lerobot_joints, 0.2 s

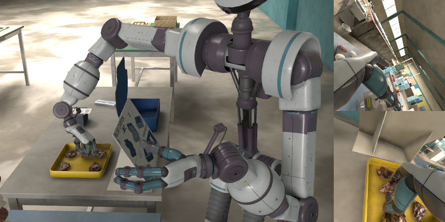R joints 13 93 -55 84 138 -60 -137, 267 -692 9, 1 -6 -100, -17 98 -6, 21, tips 25 30 134, 25 88 134, 9 56 80. L joints 17 13 -3 130 38 -46 84, 633 90 452, 41 -91 11, -91 -40 8, 119, tips 21 13 152, 30 -130 154, 6 -130 154. Torso joints 563. Base. Camera 1191 737 942, -67 -64 -39, -69 73 -1
{"right_j1.pos": 12.8, "right_j2.pos": 92.8, "right_j3.pos": -55.4, "right_j4.pos": 84.2, "right_j5.pos": 137.6, "right_j6.pos": -59.8, "right_j7.pos": -136.5, "right_grip.pos": 18, "right_thumb_x.pos": 24.7, "right_thumb_y.pos": 30.3, "right_thumb_z.pos": 134.4, "right_index_x.pos": 25.1, "right_index_y.pos": 87.7, "right_index_z.pos": 134.5, "right_middle_x.pos": 8.8, "right_middle_y.pos": 55.7, "right_middle_z.pos": 79.5, "left_j1.pos": 17.1, "left_j2.pos": 12.5, "left_j3.pos": -2.8, "left_j4.pos": 129.7, "left_j5.pos": 38.4, "left_j6.pos": -46.3, "left_j7.pos": 84.3, "left_grip.pos": 100, "left_thumb_x.pos": 21.4, "left_thumb_y.pos": 13.5, "left_thumb_z.pos": 151.9, "left_index_x.pos": 29.9, "left_index_y.pos": -129.6, "left_index_z.pos": 153.6, "left_middle_x.pos": 5.8, "left_middle_y.pos": -130.1, "left_middle_z.pos": 154.5, "t1.pos": 562.8, "forward.pos": 0.0, "left.pos": 0.0, "turn_left.pos": 0.0}

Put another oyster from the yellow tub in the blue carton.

{"right_j1.pos": 13.0, "right_j2.pos": 95.7, "right_j3.pos": -54.8, "right_j4.pos": 88.0, "right_j5.pos": 134.6, "right_j6.pos": -59.7, "right_j7.pos": -135.3, "right_grip.pos": 5, "right_thumb_x.pos": 23.9, "right_thumb_y.pos": 35.3, "right_thumb_z.pos": 132.4, "right_index_x.pos": 25.1, "right_index_y.pos": 85.3, "right_index_z.pos": 133.4, "right_middle_x.pos": 8.8, "right_middle_y.pos": 55.5, "right_middle_z.pos": 78.9, "left_j1.pos": 17.1, "left_j2.pos": 12.6, "left_j3.pos": -2.7, "left_j4.pos": 129.7, "left_j5.pos": 38.5, "left_j6.pos": -46.2, "left_j7.pos": 84.2, "left_grip.pos": 100, "left_thumb_x.pos": 21.3, "left_thumb_y.pos": 13.5, "left_thumb_z.pos": 151.9, "left_index_x.pos": 29.9, "left_index_y.pos": -129.5, "left_index_z.pos": 153.6, "left_middle_x.pos": 5.8, "left_middle_y.pos": -130.0, "left_middle_z.pos": 154.5, "t1.pos": 562.9, "forward.pos": 0.0, "left.pos": 0.2, "turn_left.pos": 0.0}
